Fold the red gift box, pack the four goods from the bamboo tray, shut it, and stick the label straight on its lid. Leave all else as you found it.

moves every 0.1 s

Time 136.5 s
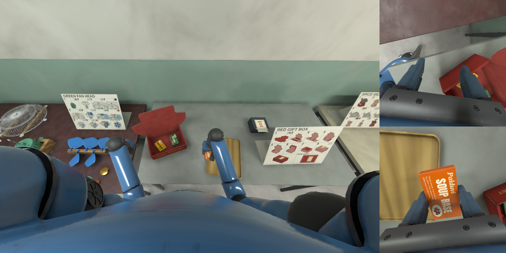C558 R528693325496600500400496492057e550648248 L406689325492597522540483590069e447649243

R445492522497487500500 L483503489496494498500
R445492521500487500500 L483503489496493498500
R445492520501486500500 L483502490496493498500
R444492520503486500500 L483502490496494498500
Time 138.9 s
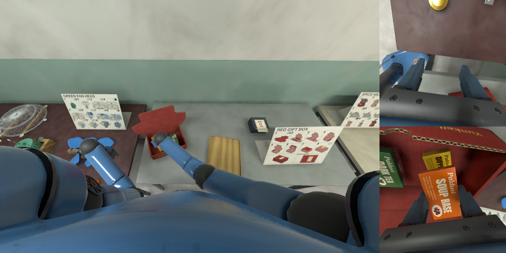C558 R440705350470588536424500436057e515633275 L380692309501600500506500600069e437648255

R500526500
R500523499
R500521500
R500518500
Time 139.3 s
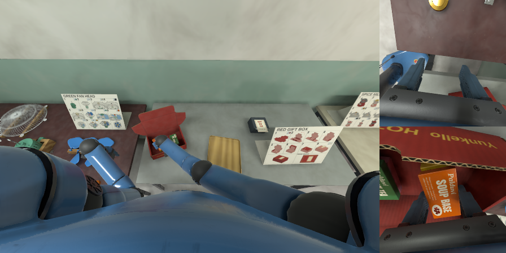C558 R440712350470588536424500435058e511630279 L380692309501600500506500600069e437648255

R502520498500500500514
R503517497
hold
hold
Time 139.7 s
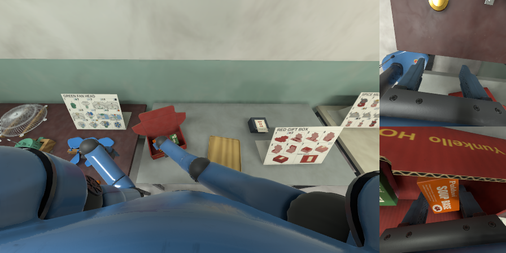C558 R440717350470589536424500435066e509627281 L381692309501600500506500600069e437648255

hold
hold
hold
hold
hold
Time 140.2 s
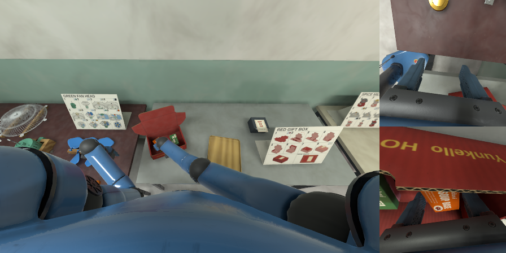C558 R440717350470588536424501435072e509627281 L380692309501600500506500600069e437648255

R500489500
R500475500
R500460500
R500452500
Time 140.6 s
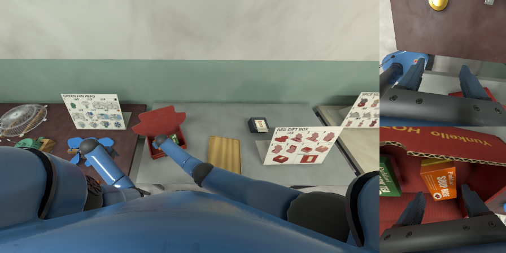C558 R440707350470588536424500435072e514632276 L380692309501600500506500600069e437648255

R500460499
R504474500
R522484500497503498500
R542488500495505496500
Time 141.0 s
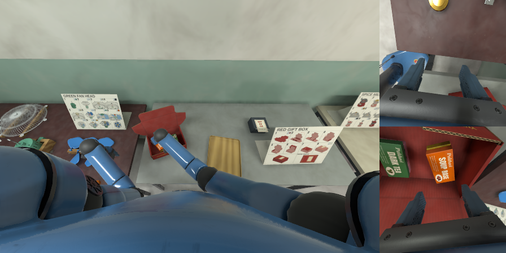C558 R445693350471589535423500437072e519636273 L381692309501600500506500600069e437648255

R553489501494506495500
R558490502494507495500
R559490503494508495500
R558490504494508495500
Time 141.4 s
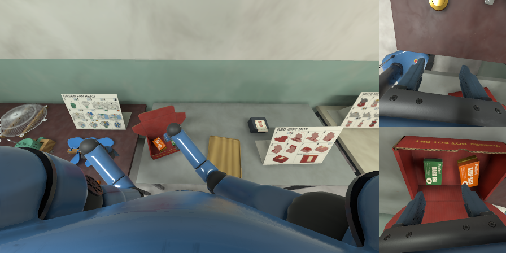C558 R469688350481594530417501445072e529641270 L380692309501600500506500600069e437648255

R557490504495509497500
R557490503497510499500
R557489499502512502500
R554490492508513506500
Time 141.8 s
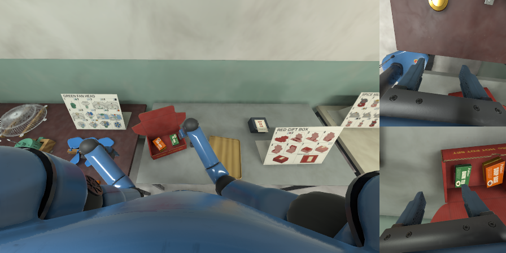C558 R494682351486595529409499458072e539644265 L381692309501600500506500600069e437648255

R547492482515512510500
R539492475520511512500
R529493475519508510500
R520495481515505507500
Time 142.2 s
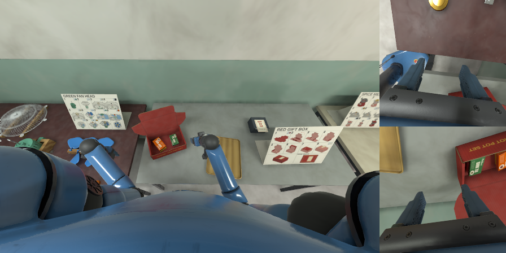C558 R511678342478581554404493471072e553649238 L380692309501600500506500600069e436648255

R510499490508503503500
hold
hold
R500502501500500500500
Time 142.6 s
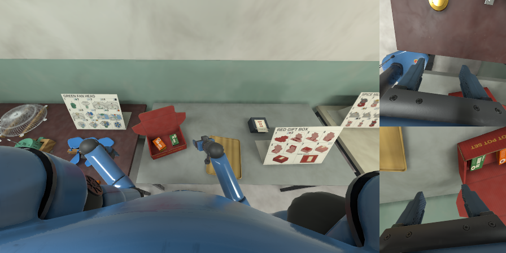C558 R513678339477577560404492473072e556648231 L380692309501600500506500600069e437648255

B500500501
B501499508
B504499522
B508499538
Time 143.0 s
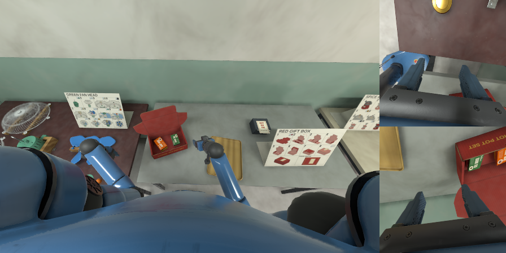C558 R513678340477576560404492473072e555648232 L380692310500600500506500600069e437648256

B511498551
B512497560
B513497566
B514498568
